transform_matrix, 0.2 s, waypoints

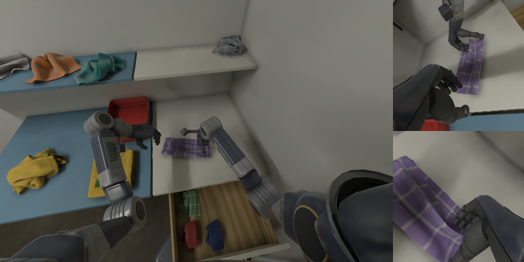R 518 -110 779, -22 6 -97, 97 -5 -23, 70, tips 7 -27 116, 21 58 125, 4 58 125, -12 60 122, -28 83 109. L 508 124 867, 1 -3 -100, -35 94 -3, 37, tips 15 -21 124, 21 -73 125, 4 -73 125, -12 -74 121, -27 -75 109. Base. Head -10 52. Camera 113 -18 1441, 60 -10 -79, -17 -98 0
right matrix: 0.067 0.973 -0.222 0.518 0.996 -0.054 0.064 -0.110 0.051 -0.226 -0.973 0.779; gripper: 0.070; thumb: 0.007 -0.027 0.116; index: 0.021 0.058 0.125; middle: 0.004 0.058 0.125; ring: -0.012 0.060 0.122; little: -0.028 0.083 0.109
left matrix: -0.938 -0.346 0.012 0.508 -0.346 0.938 -0.030 0.124 -0.001 -0.032 -0.999 0.867; gripper: 0.037; thumb: 0.015 -0.021 0.124; index: 0.021 -0.073 0.125; middle: 0.004 -0.073 0.125; ring: -0.012 -0.074 0.121; little: -0.027 -0.075 0.109
base: 0.000 0.000 0.000
head: -0.174 0.906

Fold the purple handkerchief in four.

right matrix: 0.067 0.973 -0.222 0.512 0.996 -0.054 0.064 -0.110 0.050 -0.226 -0.973 0.780; thumb: 0.007 -0.026 0.115; ring: -0.013 0.060 0.121
left little: -0.027 -0.076 0.109
